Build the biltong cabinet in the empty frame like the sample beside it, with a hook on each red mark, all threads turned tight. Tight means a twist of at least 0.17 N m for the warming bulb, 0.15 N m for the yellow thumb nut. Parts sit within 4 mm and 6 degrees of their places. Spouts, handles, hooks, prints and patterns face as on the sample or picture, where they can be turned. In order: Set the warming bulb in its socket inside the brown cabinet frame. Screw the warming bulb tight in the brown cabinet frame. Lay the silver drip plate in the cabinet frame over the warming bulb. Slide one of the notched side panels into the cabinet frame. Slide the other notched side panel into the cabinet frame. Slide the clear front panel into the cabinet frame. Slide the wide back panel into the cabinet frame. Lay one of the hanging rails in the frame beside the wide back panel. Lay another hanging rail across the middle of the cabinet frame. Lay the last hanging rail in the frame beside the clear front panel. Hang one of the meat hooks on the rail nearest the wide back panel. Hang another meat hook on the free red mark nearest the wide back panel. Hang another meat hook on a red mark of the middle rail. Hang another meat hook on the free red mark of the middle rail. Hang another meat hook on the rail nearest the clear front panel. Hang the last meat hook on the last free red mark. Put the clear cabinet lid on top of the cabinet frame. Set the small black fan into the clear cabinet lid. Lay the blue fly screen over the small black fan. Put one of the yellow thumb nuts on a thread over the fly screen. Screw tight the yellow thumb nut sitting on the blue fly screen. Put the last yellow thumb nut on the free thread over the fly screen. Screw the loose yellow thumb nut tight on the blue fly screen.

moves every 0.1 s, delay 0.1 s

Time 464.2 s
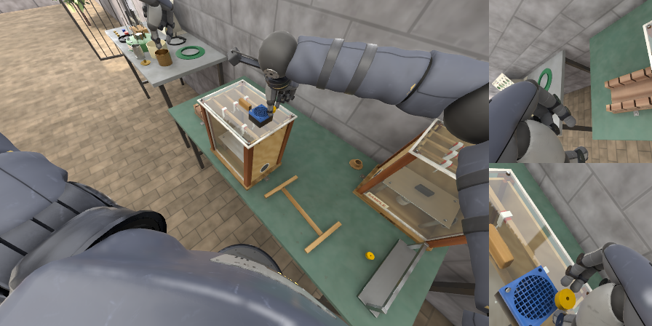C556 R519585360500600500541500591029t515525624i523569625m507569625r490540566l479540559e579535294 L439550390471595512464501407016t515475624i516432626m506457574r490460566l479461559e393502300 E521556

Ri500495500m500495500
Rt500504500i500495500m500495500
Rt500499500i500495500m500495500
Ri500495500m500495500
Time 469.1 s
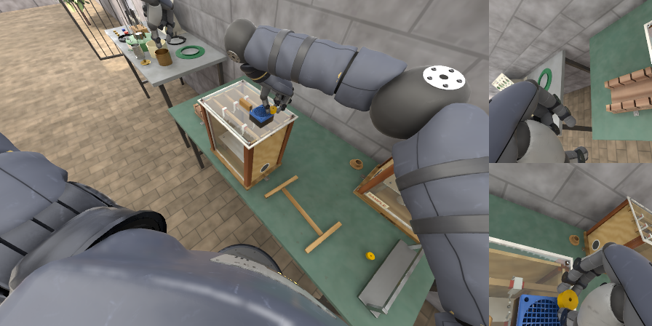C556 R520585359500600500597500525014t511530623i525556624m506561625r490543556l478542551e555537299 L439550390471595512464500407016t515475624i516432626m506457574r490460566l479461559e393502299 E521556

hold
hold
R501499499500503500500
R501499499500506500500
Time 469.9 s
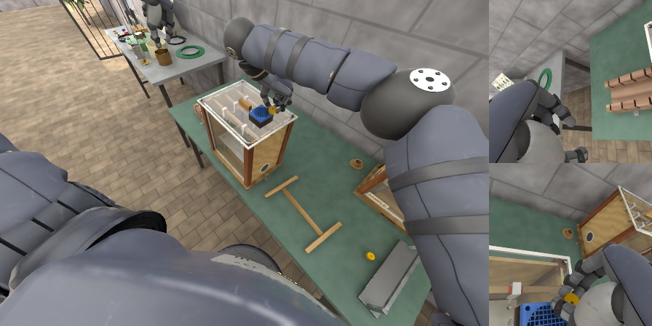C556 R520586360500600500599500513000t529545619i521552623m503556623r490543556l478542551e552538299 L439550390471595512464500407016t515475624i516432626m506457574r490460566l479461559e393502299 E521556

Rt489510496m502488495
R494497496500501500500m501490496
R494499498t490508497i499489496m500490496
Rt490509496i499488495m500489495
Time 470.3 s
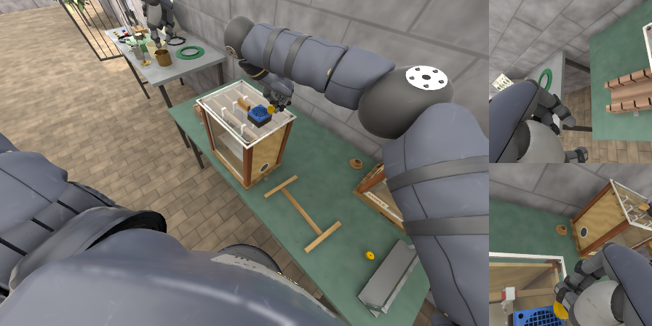C556 R521585360500600501600500508000t530552616i521552623m505551623r490543556l478542551e550537300 L439549390471595512464500407016t515475624i516432626m506457574r490460566l479461559e392502300 E521556

Rt490510496i499487495
Ri499487495m499489494
Rt489507498i499489496m498491496r500501498l500501499
Rt488499500i499494498m500494498l500501498
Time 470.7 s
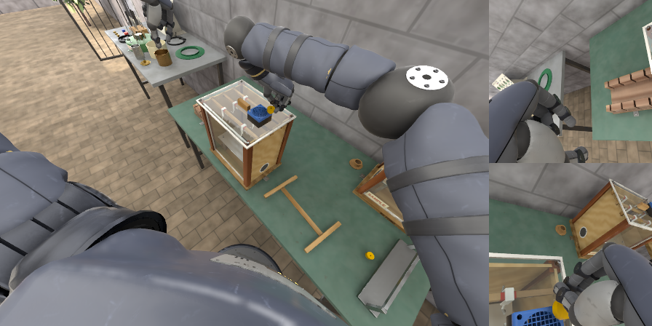C556 R521585360500600501600500507000t530552617i521551624m504549623r490543556l478542551e550537299 L439549390471595512464500407016t515475624i516432626m506457574r490460566l479461559e392502300 E521556

R498500500500500500500t487491503i500498500m502499500r500501498
Rt486486504i501501502m500501501l500500499
Rt488487504i501503502r500499502l501499502
Rt488488503r500498504l501498503
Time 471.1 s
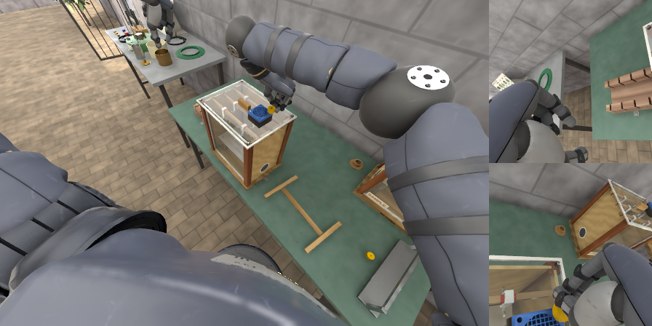C556 R522585360501600501600499507000t528546619i522552626m506550624r490544554l478543549e551537299 L439549390471595512464500407016t515475624i516432626m506457574r490460566l479461559e392502300 E521556

Rr500498505l501498504
Rt493491503i500503501r500499502l500499501
R496499496t493491504m500502500r500500502l500500502
R496497496t493491505i501506501m500505501r500500502l501498503
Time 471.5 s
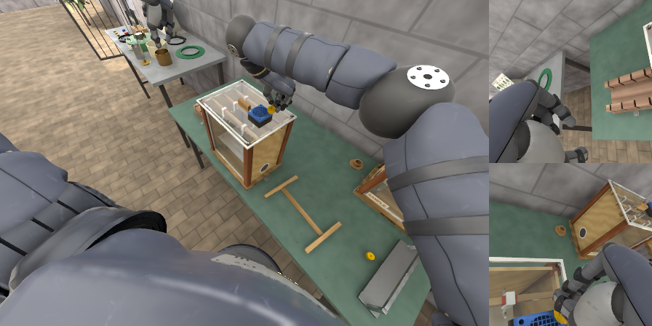C556 R522585360501600501600499506000t527543619i522553626m506551625r490542558l478541553e550537299 L439549390471595512464500407016t515475624i516432626m506457574r490460566l479461559e392502299 E521556

R495493497t492490505i501508501m500507501r500499507l501499506
R495490497t491490504i502507500
R496487496t489490504i502507500e497488498
R497487496t486491504i502505500r500500502l500500502e498486497
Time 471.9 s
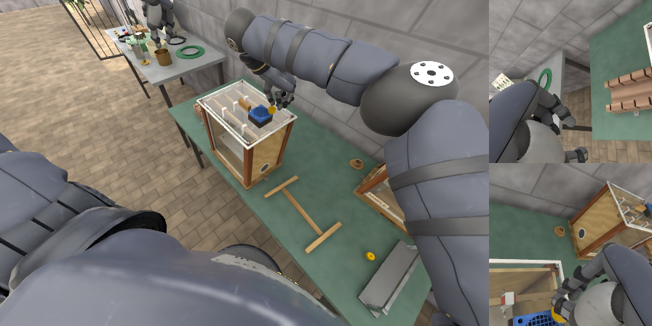C556 R521582360500600501600500506005t523538622i523557627m506558626r490541565l479539558e550536299 L439550390471595512464500407016t515475624i516432626m506457574r490460566l479461559e393502299 E521556

R499488499t493499501i501504499e497489498
R500491501t498503500
Rt502504499
R500499500i500499499
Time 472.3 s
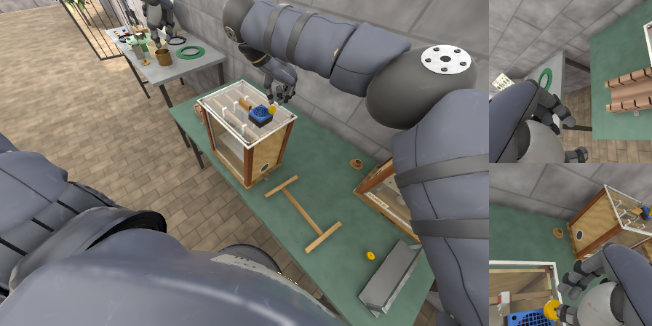C556 R521577360500600501600500507010t514534625i524560627m506558626r490541566l478539560e549531298 L439549390471595512464501407016t515475624i516432626m506457574r490460566l479461559e393502300 E521556

Ri500498499
hold
R501498500t500494500i500505500m500506500
R503492501500499500500t500486500i500514500m500514500
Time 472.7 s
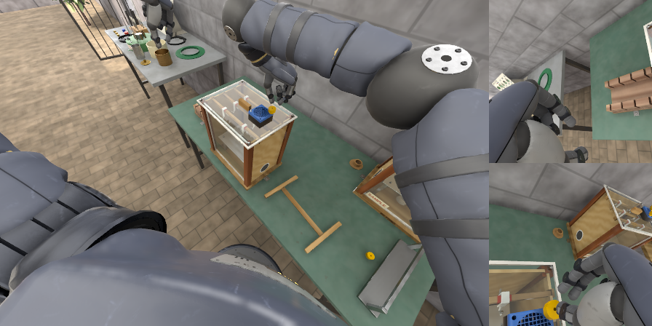C556 R521577360500600501600500507008t515535624i524558625m506558626r490541566l478539560e549531298 L439549390471595512464501407016t515475624i516432626m506457574r490460566l479461559e393502300 E521556

R507490502500497500500t500479500i500521500m500521500
R516497503500494500500
R524506505500490500500
R531514507500487500500
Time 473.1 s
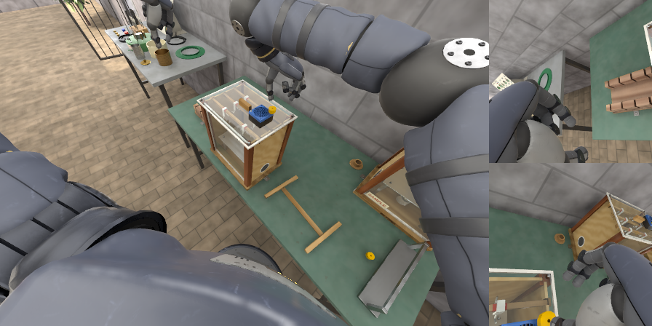C556 R526575361501600501599499514049t515515624i524579626m506579626r490541566l478539560e553530298 L439549390471595512464501407016t515475624i516432626m506457574r490460566l479461559e393502300 E521556

R533518509500484500500e538503496
R533519509500482500500e539502493
R531519508500482500500e538505492
R529519507500482500500e536506491
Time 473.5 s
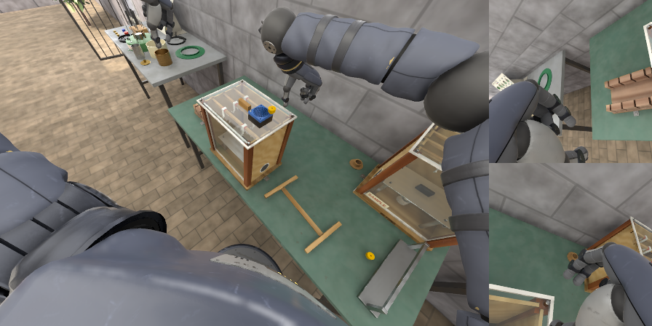C556 R539582364500600501593499538052t515513624i524580626m506580626r490541566l478539560e569531296 L439549390471595512464500407016t515475624i516432626m506457574r490460566l479461559e393502299 E521556

R528518507500481500500
R527517506500481500500
R526517506500482500500
R524516506500482500500
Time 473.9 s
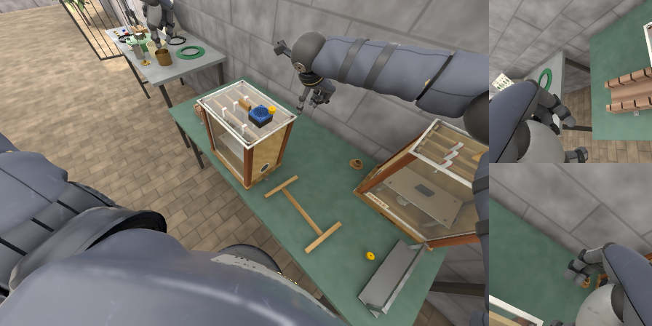C556 R551591367500600500579500562052t515513624i524580626m506580626r490541566l478539560e583534292 L439550390471595512464501407016t515475624i516432626m506457574r490460566l479461559e393502300 E521556

R523516506500481500500
R523516505501481501500
R523516504501482501500
R523516502500482500500e522508486
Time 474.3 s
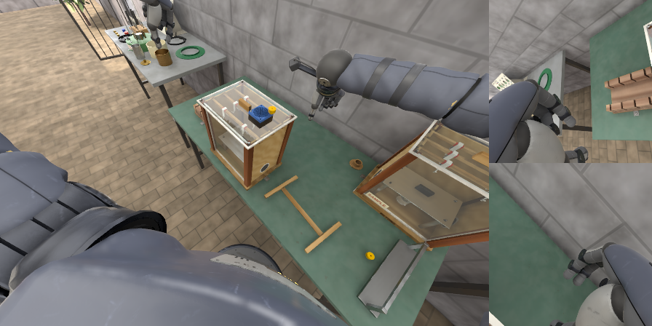C556 R561598370500600501558500581052t515513624i524580626m506580626r490541566l478539560e595539286 L439550390471595512464500407016t515475624i516432626m506457574r490460566l479461559e393502299 E521556

R522516501500481500500e521507485
R521516500500481500500
R520517498500482500500
R519517496500482500500
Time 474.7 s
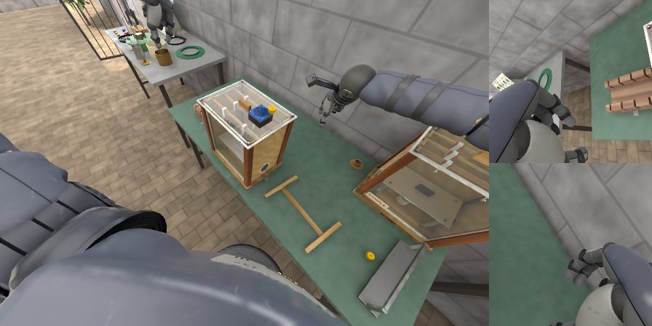C556 R571605370500600500533500594052t515513624i524580626m506580626r490541566l478539560e605542280 L439549390471595512464500407016t515475624i516432626m506457574r490460566l479461559e393502300 E521556

R519516494501482500500
R518516492501481500500
R517516491500481500500
R516517489500482500500
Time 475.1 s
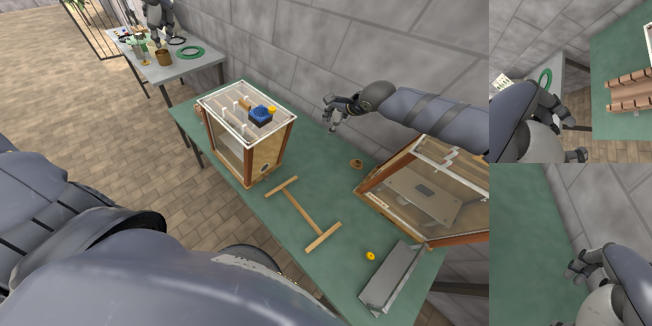C556 R578612367500600501506499600052t515513624i524580626m506580626r490541566l478539560e612548273 L439549390471595512464501407016t515475624i516432626m506457574r490460566l479461559e393502300 E521556

R514516486500482500500
R512516484500481500500e512509484
R511515483500481500500e511508484
R509515481500481500500
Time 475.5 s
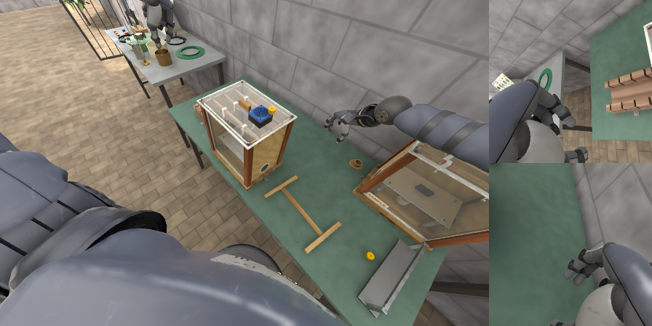C556 R584619361500600501479499598052t515513624i524580626m506580626r490541566l478539560e618553266 L439550390471595512464501407016t515475624i516432626m506457574r490460566l479461559e393502300 E521556

R507514479500481500500
R506513478500481500500
R505513477499481500500
R503512477499481500500
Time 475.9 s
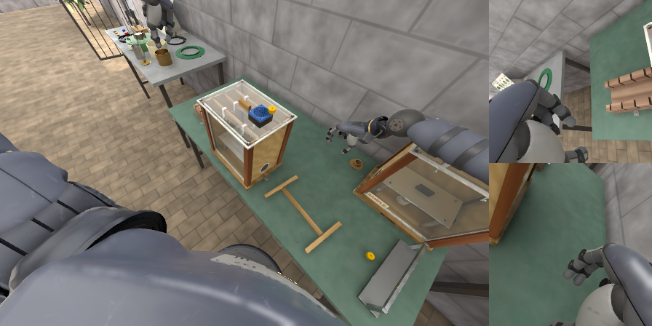C556 R587625352500600500452499588052t515513624i524580626m506580626r490541566l478539560e622557259 L439549390471595512464500407016t515475624i516432626m506457574r490460566l479461559e393502299 E521556

R502511476500481500500
R501510475500481500500
R499510475500481500500
R498510474500481500500
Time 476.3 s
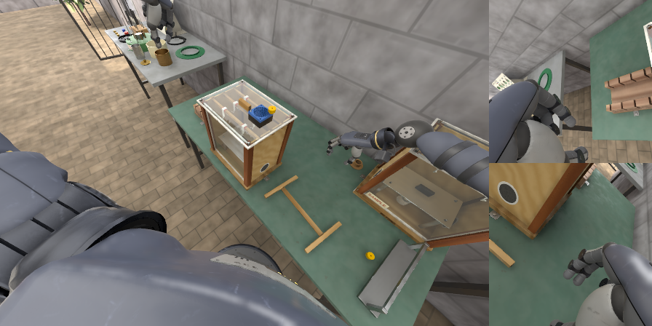C556 R588629342500600500430500571052t515513624i524580626m506580626r490541566l478539560e624563252 L439549390471595512464500407016t515475624i516432626m506457574r490460566l479461559e393502299 E521556

R498509473500481500500e504504489
R499509472500481500500e504502490
R498510471499481500500
R498510470499481500500
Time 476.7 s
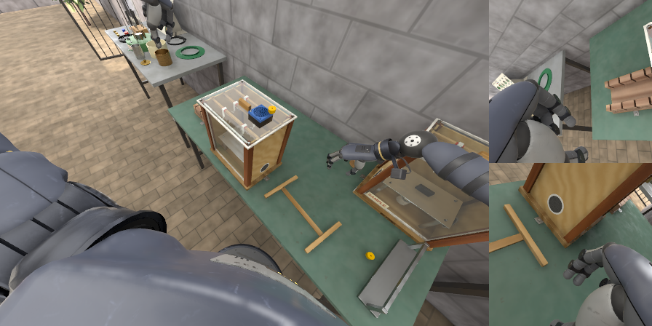C556 R587634330500600500413500549052t515513624i524580626m506580626r490541566l478539560e626565247 L439549390471595512464500407016t515475624i516432626m506457574r490460566l479461559e393502300 E521556

R499509470500482500500
R499510468500482500500
R500511467500481500500
R501512464499481500500
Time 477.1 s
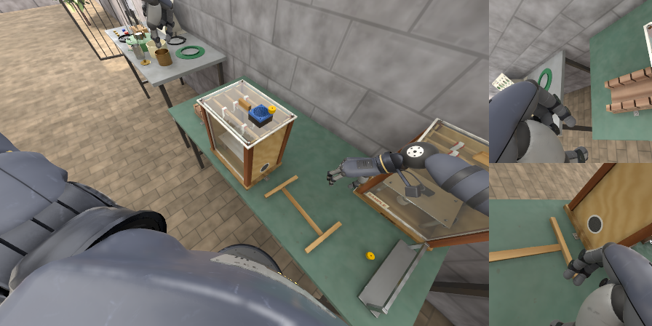C556 R586638316500600500403500523052t515513624i524580626m506580626r490541566l478539560e628567242 L439549390471595512464500407016t515475624i516432626m506457574r490460566l479461559e393502300 E521556

R503513462499481500500e504500485
R505514458499482500500e505497481
R508515455500484500500
R512516452500489500500
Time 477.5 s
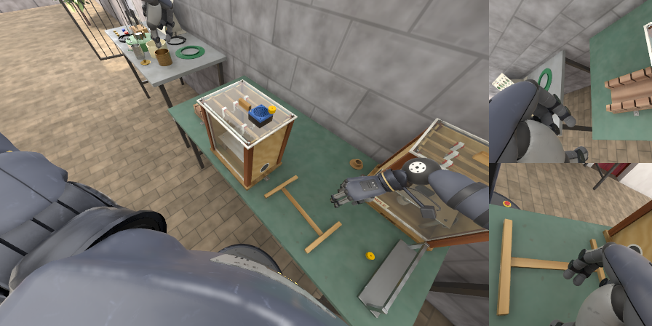C556 R588644299500600500400500495052t515513624i524580626m506580626r490541566l478539560e629567235 L439549390471595512464500407016t515475624i516432626m506457574r490460566l479461559e393502299 E521556

R517516452499494500500
R523515455
R528515458
R532516461
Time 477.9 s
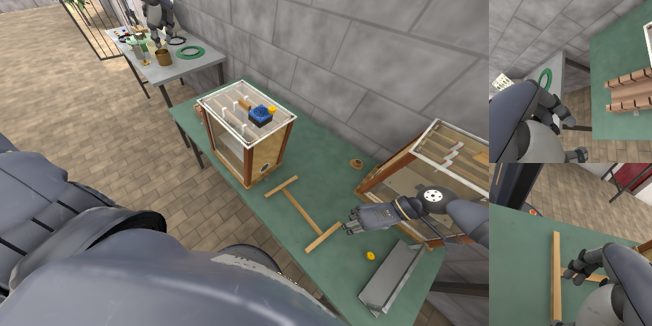C556 R596651279500600500401500487052t515513624i524580626m506580626r490541566l478539560e631566220 L439549390471595512464500407016t515475624i516432626m506457574r490460566l479461559e393502300 E521556

R533517464
R529517470
R522517478
R513516487500500500500
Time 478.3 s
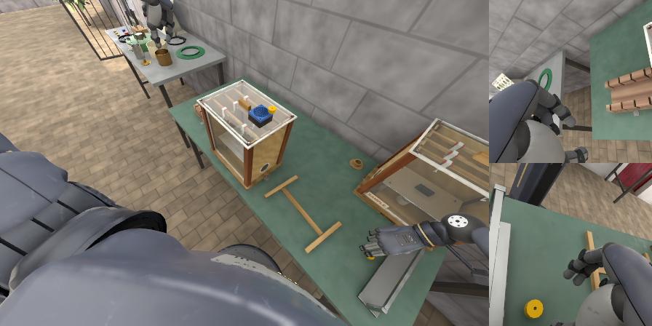C556 R609658265500600500401500487052t515513624i524580626m506580626r490541566l478539560e631564209 L439549390471595512464501407016t515475624i516432626m506457574r490460566l479461559e393502300 E521556

R506512494
R502506498
hold
R500500500
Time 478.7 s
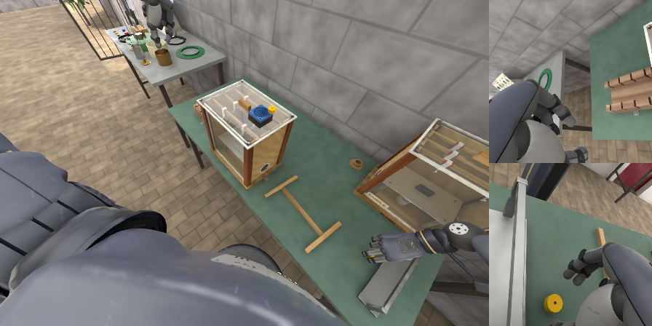C556 R611662262500600500401500488052t515513624i524580626m506580626r490541566l478539560e631565208 L439549390471595512464500407016t515475624i516432626m506457574r490460566l479461559e393502300 E521556

hold
R499502500t500506500i500495500m500495500
R499508501
R499513501i500495500m500495500e500504508
R499516500t500504500i500494500m500494500e500504509
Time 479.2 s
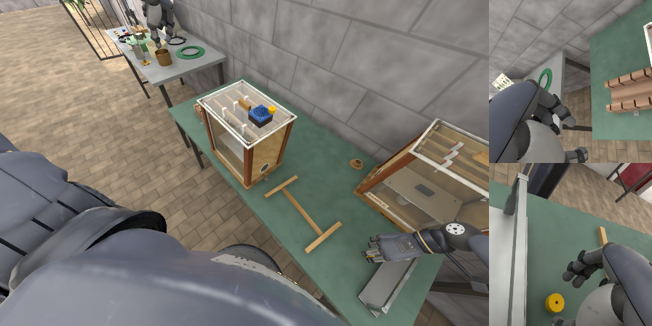C556 R611664262500600500401500487043t515518624i524576626m506576626r490541566l478539560e631566209 L439549390471595512464501407016t515475624i516432626m506457574r490460566l479461559e393502300 E521556

R500515500t500504500i500494500m500494500
R500512500i500494500m500494500
R500508499t500504500i500494500m500494500
R500504500t500504500i500494500m500494500
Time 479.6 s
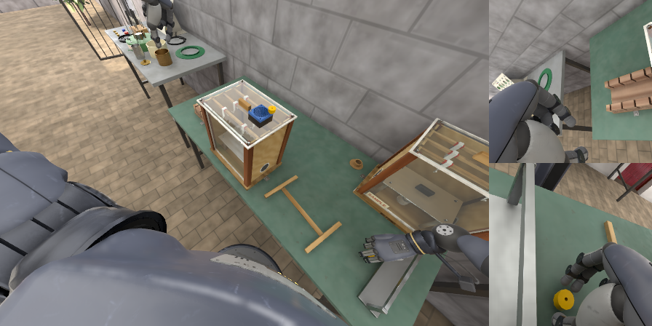C556 R611670262500600500401500487032t515522624i524569626m506569626r490541566l478539560e631568213 L439549390471595512464500407016t515475624i516432626m506457574r490460566l479461559e393502299 E521556

Rt500504500i500494500m500494500
Rt500504500i500494500m500494500
Rt500505500i500494500m500494500
Rt500505500i500494500m500494500
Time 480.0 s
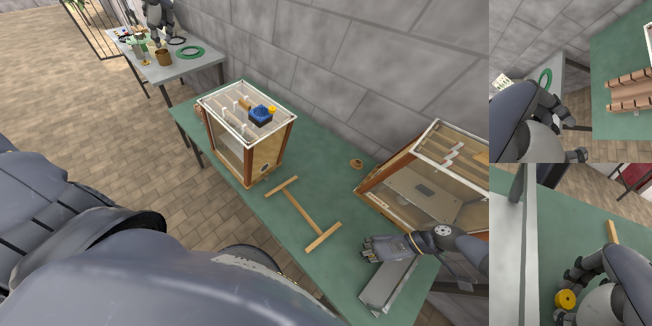C556 R611671262500600500401500487020t515526624i524562626m506562626r490541566l478539560e631569213 L439549390471595512464501407016t515475624i516432626m506457574r490460566l479461559e393502299 E521556

Rt500501499i500498499m500498499
Rt500506498i499497498m500497498r500500499l501500499
Rt501511497i499496498m500496497r500500497l501500497
Rt501514497i499495499m500495498
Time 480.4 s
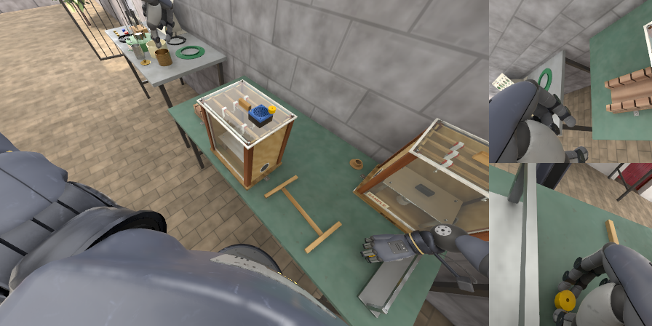C556 R611671262500600500401500487018t515527624i524559625m506560625r490541566l479539559e631569213 L439549390471595512464500407016t515475624i516432626m506457574r490460566l479461559e393502300 E521556

Ri499495499m500495498r500500497l501500497
Rr500500497l501500497
Rt501511497i499494498m500494497
R499498500r500500497l500500498
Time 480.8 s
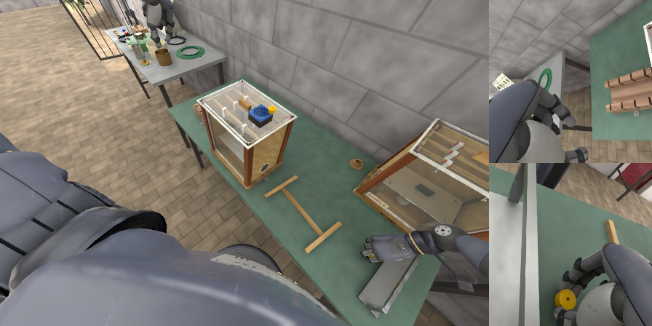C556 R611671262500600500401500488017t515528624i524560626m506560626r490540562l479539555e631569213 L439549390471595512464500407016t515475624i516432626m506457574r490460566l479461559e393502300 E521556

R499491500r500500497l500500498
R496482502
R487477508r500501497l500501498
R476474514
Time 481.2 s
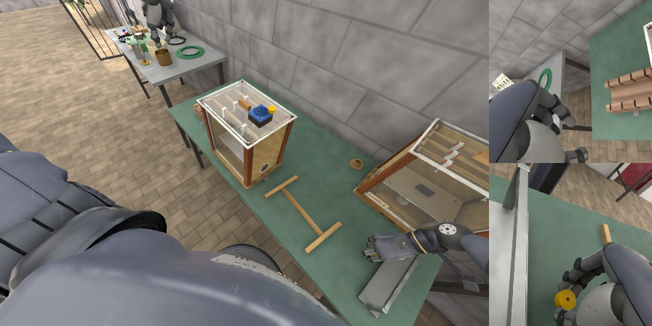C556 R609666263500600500401500488017t515528624i524559626m506560625r490540559l479539553e631567211 L439549390471595512464500407016t515475624i516432626m506457574r490460566l479461559e393502300 E521556

R467473519
R462474522
R460475524500501500500r499501499l500501499
R459476524e501498518
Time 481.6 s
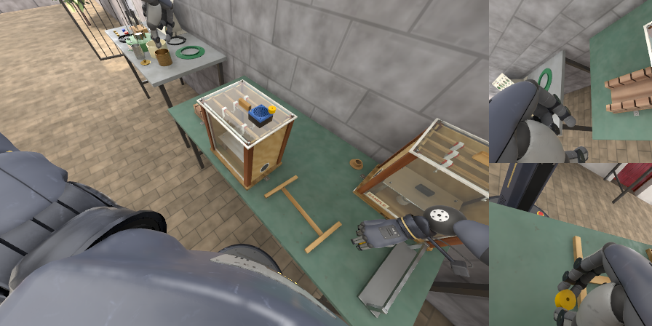C556 R595654272500600500401500488017t515528624i524559626m506560625r490541557l479540552e632565213 L439549390471595512464500407016t515475624i516432626m506457574r490460566l479461559e393502300 E521556

R459476524500503500500
R459476524500504501500
R460475524500505501500
R460474524500505500500
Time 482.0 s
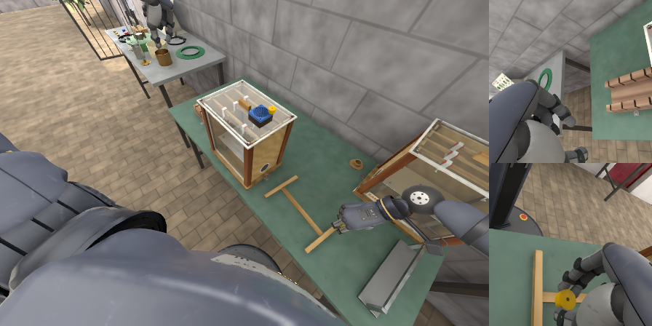C556 R577644282500600500400500492017t515528624i524559626m506560625r490542556l478541551e632566221 L439549390471595512464500407016t515475624i516432626m506457574r490460566l479461559e393502300 E521556

R461473523500506500500
R461471523500507500500e497495528
R462470523500507501500
R463469523501507501500
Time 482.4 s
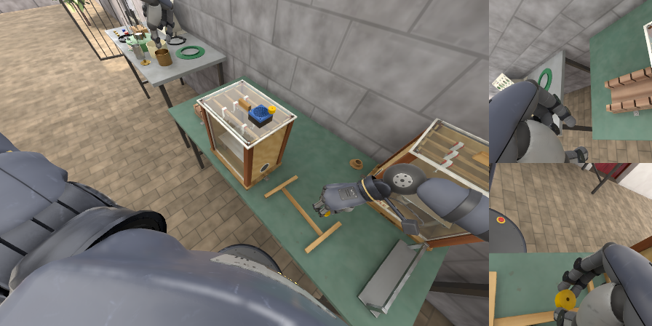C556 R561632293500600500400500501017t515528624i524559626m506560625r490542556l478541551e630565233 L439549390471595512464500407016t515475624i516432626m506457574r490460566l479461559e393502300 E521556

R464468521500508500500
R465467521500508500500
R465466521500508500500
R466465521500508500500e487484534
